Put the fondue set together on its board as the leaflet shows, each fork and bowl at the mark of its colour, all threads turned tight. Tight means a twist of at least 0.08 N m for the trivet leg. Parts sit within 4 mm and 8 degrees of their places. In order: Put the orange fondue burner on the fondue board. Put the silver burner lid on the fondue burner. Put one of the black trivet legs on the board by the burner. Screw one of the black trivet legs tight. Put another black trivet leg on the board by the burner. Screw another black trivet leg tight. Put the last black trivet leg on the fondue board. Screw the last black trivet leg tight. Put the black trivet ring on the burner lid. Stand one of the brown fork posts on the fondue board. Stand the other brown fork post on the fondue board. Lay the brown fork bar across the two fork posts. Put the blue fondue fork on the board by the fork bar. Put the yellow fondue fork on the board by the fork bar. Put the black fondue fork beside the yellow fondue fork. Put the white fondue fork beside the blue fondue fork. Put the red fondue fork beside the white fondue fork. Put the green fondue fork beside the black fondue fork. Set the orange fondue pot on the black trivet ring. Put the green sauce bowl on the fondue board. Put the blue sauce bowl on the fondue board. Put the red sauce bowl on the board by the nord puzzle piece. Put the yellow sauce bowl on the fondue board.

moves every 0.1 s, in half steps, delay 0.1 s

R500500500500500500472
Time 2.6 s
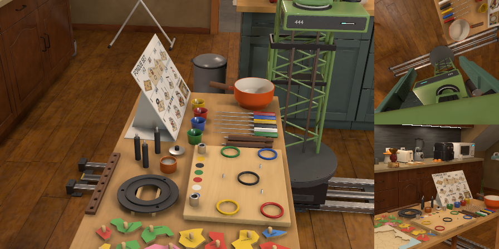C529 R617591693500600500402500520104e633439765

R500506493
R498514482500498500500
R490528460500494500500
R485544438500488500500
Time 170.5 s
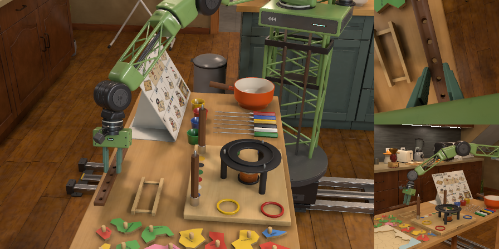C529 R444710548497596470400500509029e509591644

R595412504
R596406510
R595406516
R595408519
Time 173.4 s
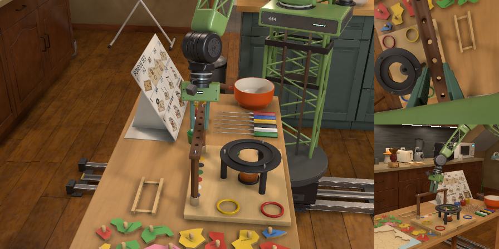C529 R508674553498596471400500508033e547530642

hold
R501494503
R500484504
R500470507
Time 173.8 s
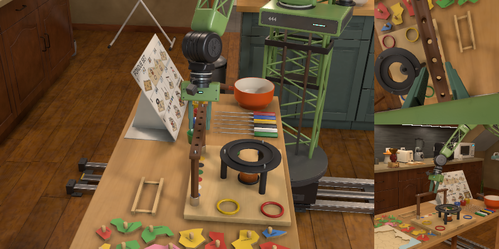C529 R508674553498596471400500508039e547530642

R501456510
R502454508500500500484
R500466504
R498482499
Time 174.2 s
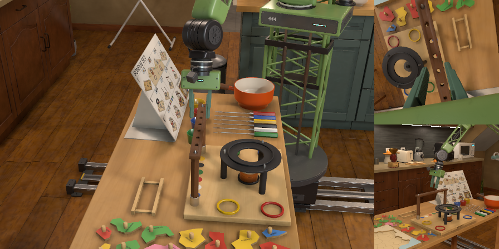C529 R509665555498596471400500508031e548524645

hold
hold
hold
hold
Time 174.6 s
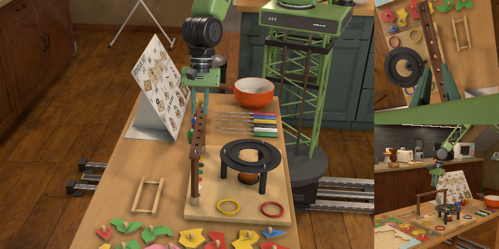C529 R508664555498596471400500508023e548522646

hold
B498504502
B494515509
B490526516
B489530518
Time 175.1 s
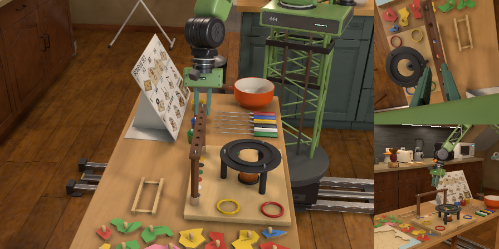C529 R513664554499596471400501507023e552522645

B492524514
hold
hold
R497500501
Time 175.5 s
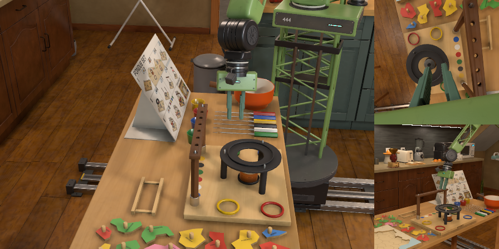C529 R534664548499596471400500503023e569522641

hold
hold
hold
R509506508503494502500
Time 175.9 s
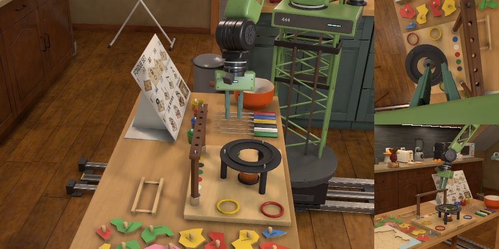C529 R533663548499596471400500503023e568522642

R521514523507484504500
R532528547513470509500
R538540570521456511500
R542550589528444516500
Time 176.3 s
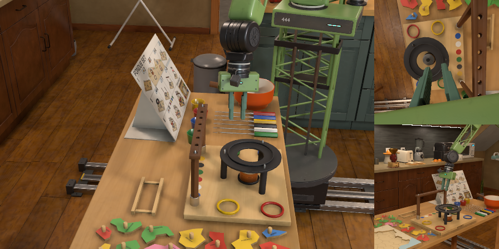C529 R537667554499597476400497491023e570521641

R538552603530434517500
R530548605531430515500
R523542601532430513500
R517538595531430511500
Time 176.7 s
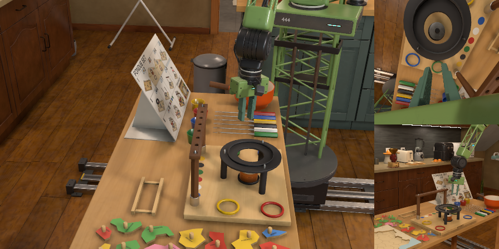C529 R545677575495600495416493446023e574521640

R512534591532430509500
R507530588532428509500
R506526580532428506500
R503522576530428505500
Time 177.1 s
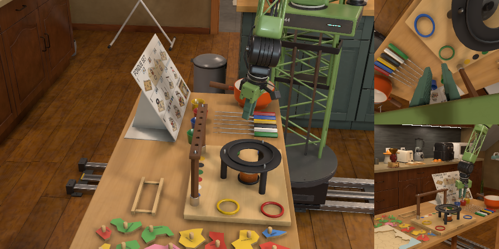C529 R548685595485598513457505410023e577522638

R500522569531430503500
R499518564531430503500
R500516559531430501500
R500514555532430499500
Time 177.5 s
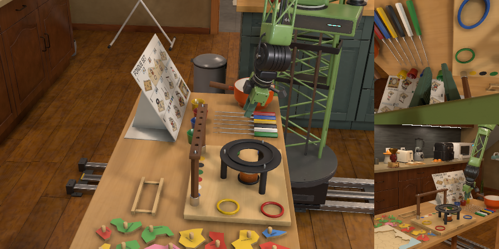C529 R548690610472593523508526404023e580523636

R500516548532430499500
R501516543532430499500
R500514540530430498500
R503514535531430496500
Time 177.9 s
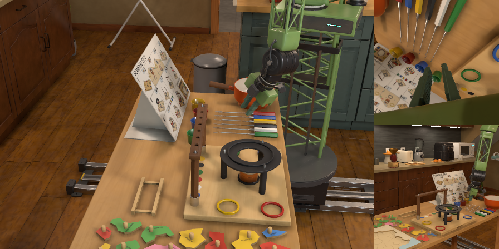C529 R549693621460588526555546430023e584526633

R508516531534432496500
R510516528534432496500
R511518526532432495500
R516518527530432493500
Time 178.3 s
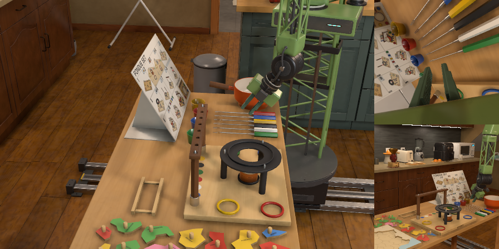C529 R550697628449583523581555480023e587530630

R523522524530430493500
R528524523533430493500
R531524525533432493500
R536524528531432492500
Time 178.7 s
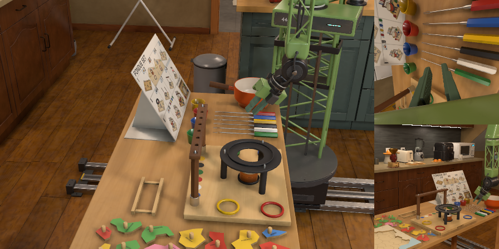C529 R555701633444581514579548538023e591534626

R543528533533432490500
R552530538534434488500
R556528546534434488500
R559526557532438487500
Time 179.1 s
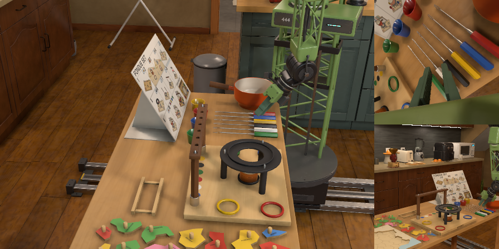C529 R564707640445583505550528582023e596540622

R559524564530446486500
R548516562525462490500
R535512553519476493500
R515514531510488495500
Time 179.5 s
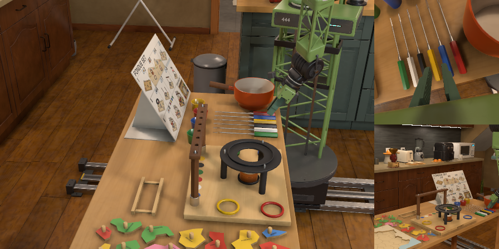C529 R576712653450587503514505599023e601547618

R498516511
R493512500
R497506501500500500500
hold
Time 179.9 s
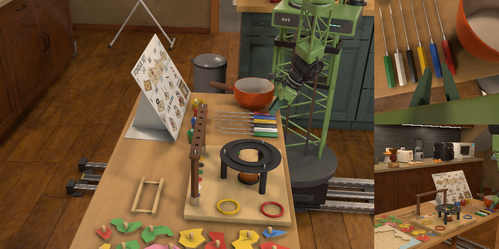C529 R577715657452588504509500600023e601551617

R500500500
hold
hold
R496506500
R491512499
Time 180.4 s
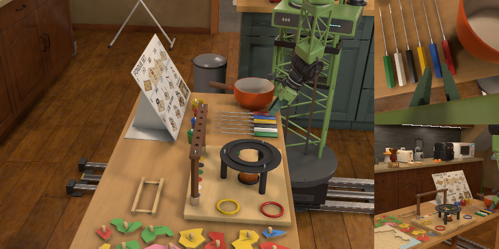C529 R578715658452588504509500600023e601551617

R488518500
R488522500
R488522500
R490518501
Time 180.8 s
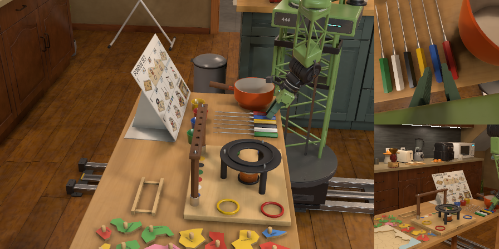C529 R575719657452588504509500600023e598555616

R494510501
hold
hold
R500498500500500500477
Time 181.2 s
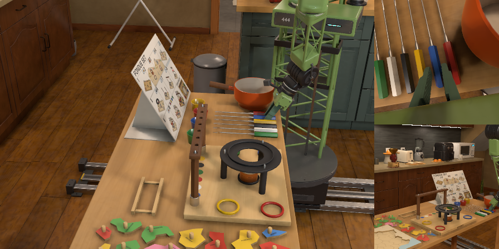C529 R574721658452588504509500600023e595558615

hold
R500500500
hold
hold
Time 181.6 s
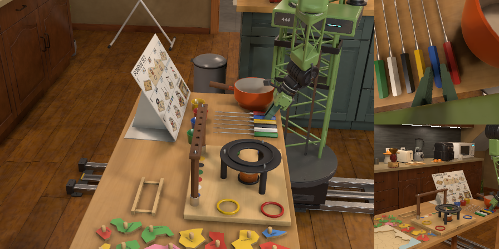C529 R574721658452588504509500600018e595557615

hold
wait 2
R500488500
R499478497
R493474488494504501500
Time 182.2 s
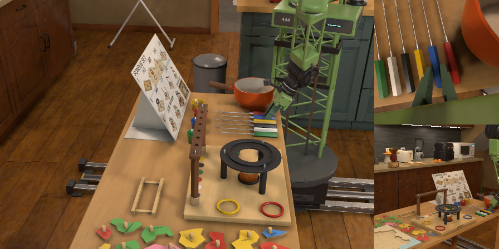C529 R574720657452588504509500600017e596556616

R481476474491508503500
R461468453483518508500
R443456437474530511500
R421442430466544516500
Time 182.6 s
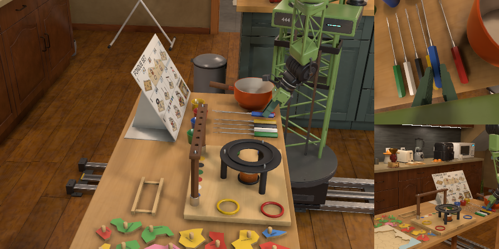C529 R569714652450586501516508598017e594549619

R406432435459554519500
R405428448456560520500
R408430462458562521500
R412432474458564521500
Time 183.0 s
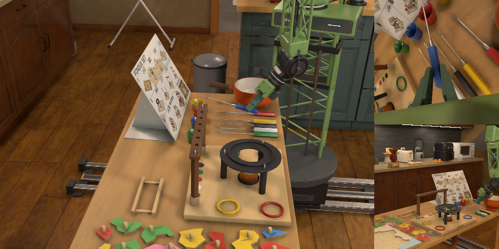C529 R551700638439579499548538579017e586535627

R417436482458564521500
R423438493459564519500
R429440499459564519500
R435444505459564519500
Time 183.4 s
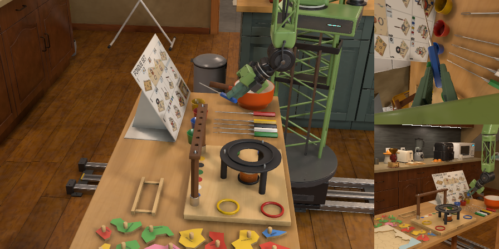C529 R532686634430571508569565532017e579526635

R440448509461564520500
R446452513461564520500
R451454516461564520500
R457456515461564520500
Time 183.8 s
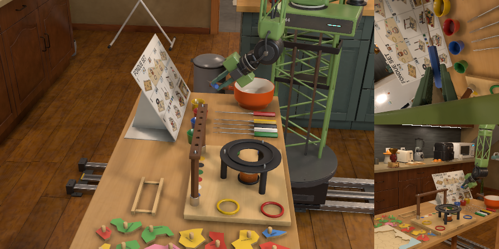C529 R519674636428565522561576477017e573519641

R463460517464566519500
R469466518464566519500
R475468517463564521500
R479468515464566522500
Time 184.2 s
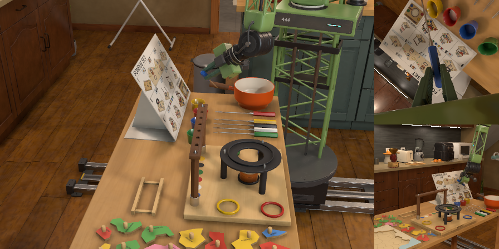C529 R511666640434564539526569432017e568515647

R484472514465566520500
R489476510468566520500
R493478507468568520500
R497482501470568521500
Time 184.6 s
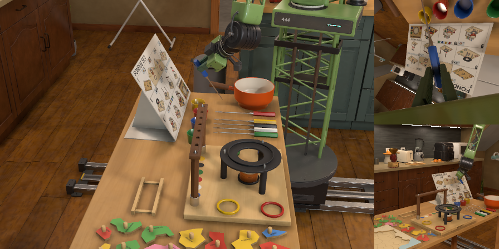C529 R507659643446566552477548415017e563512651

R500484496471568519500
R503484492471570519500
R506486487474572519500
R510486478476572518500
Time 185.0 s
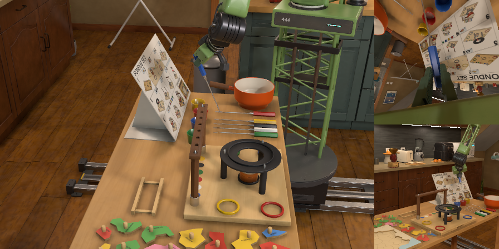C529 R507655642465572560430522433017e559510655

R510488470476572518500
R511486464476572515500
R512486455478574512500
R512486448481574511500
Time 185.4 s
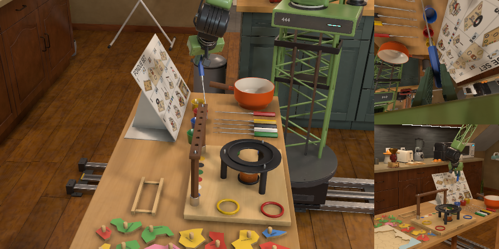C529 R509652636488580559402502478017e555510658

R510486440482574510500
R511482431484576506500
R508478422484578502500
R504476412486578500500
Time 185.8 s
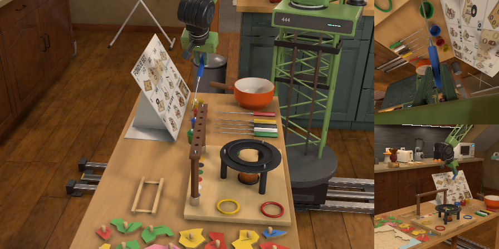C529 R512649623513587547407495535017e550511660

R501470406487576499500
R499466395488576492500
R496460385487576487500
R489452376486576484500
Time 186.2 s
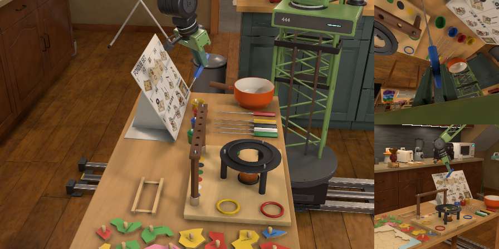C529 R512642602535590524442501581017e545515661

R484446370489574481500
R481442367490570475500
R478438364488566471500
R479436367487560468500
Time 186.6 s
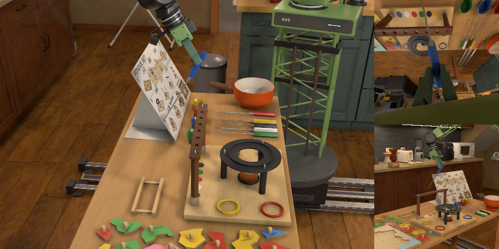C529 R509630574553585493494512599017e539523659

R480436365488554464500
R488446364491550459500
R499458369494544453500
R516484391496534455500
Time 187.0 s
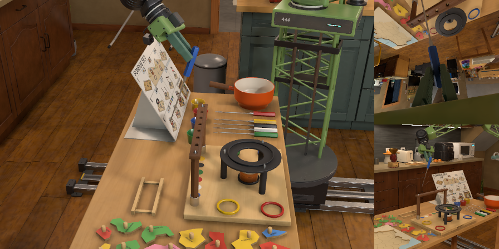C529 R505616545564567463539513591017e533537654

R526512419499524461500
R522524455501512477500
R514524483499504490500
R507516497
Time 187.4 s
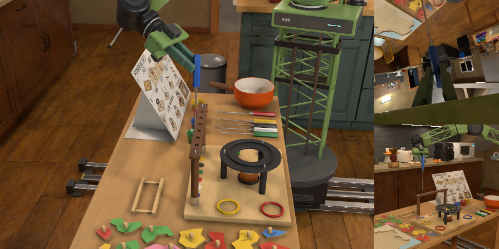C529 R509616527572549450557501582017e531553647

hold
R500502500502500501500
R500500500
hold
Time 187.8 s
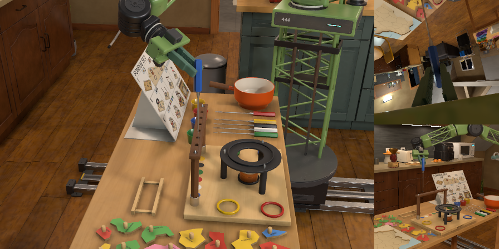C529 R510618527572548450557500582017e531554646

hold
hold
R499510502498500499500
R498520503
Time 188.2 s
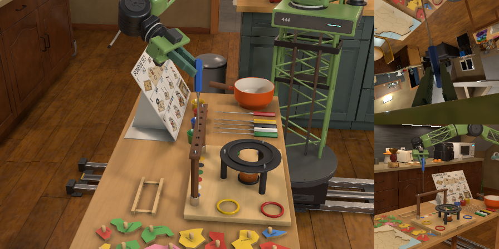C529 R510618527572548450557500582017e531554646

R498528503498500499500
R499534502
R500552500
R500572500
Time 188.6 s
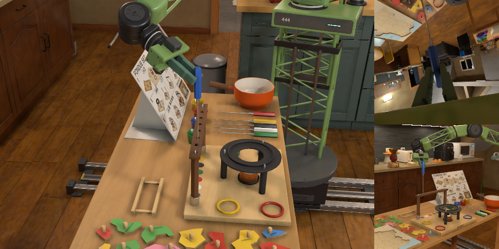C529 R509624527572547449557501582017e530557646

R500588500
R500596500
R500594500
R500584500
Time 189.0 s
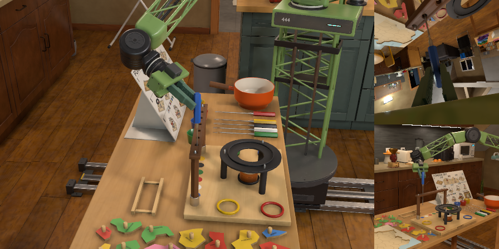C529 R509644527572547449557500582017e528567644

R500564500
R500546500
R500528500
R500522500
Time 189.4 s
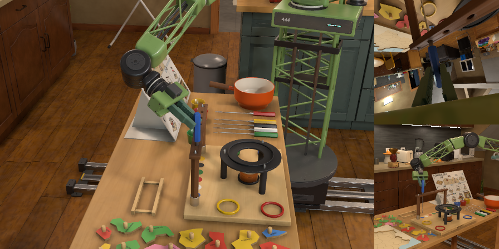C529 R509657527572547449557500582017e527577642

R500514500
hold
hold
hold
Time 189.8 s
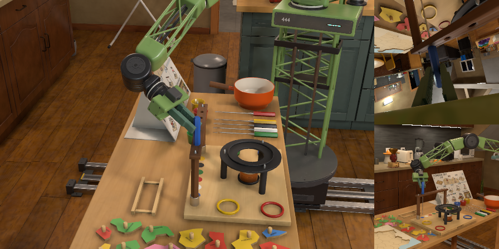C529 R509659527572547449557500582017e527579641

R500500500500500500510
R500500500500500500505
R500500500
hold
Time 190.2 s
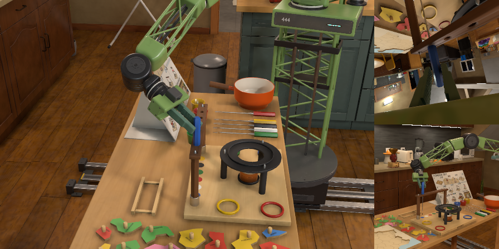C529 R509659527572547449557500582022e527579641

R499498502
R491492506
R482486512
R474480519499500502500
